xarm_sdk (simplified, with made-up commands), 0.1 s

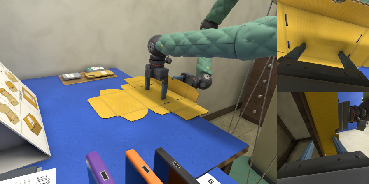R 530 -244 813, 100 3 -1, 1 1 100, 63. L 639 -190 816, 0 0 -100, -21 98 0, 110. Base. Camera 980 497 1145, -32 -86 -40, -94 34 3
right.set_servo_cartesian([529.9, -244.4, 813.1, 90.3, 0.3, 91.6])
right.set_gripper_position(486)
left.set_servo_cartesian([639.3, -189.7, 815.5, 180.0, -0.2, -167.9])
left.set_gripper_position(850)
base.move(0.0, 0.0, 0.0)

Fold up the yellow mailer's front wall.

right.set_servo_cartesian([567.1, -237.2, 815.5, 89.8, -0.1, 91.6])
right.set_gripper_position(417)
left.set_servo_cartesian([638.6, -188.6, 804.3, 180.0, 0.2, -168.2])
base.move(-0.1, 0.0, 0.0)
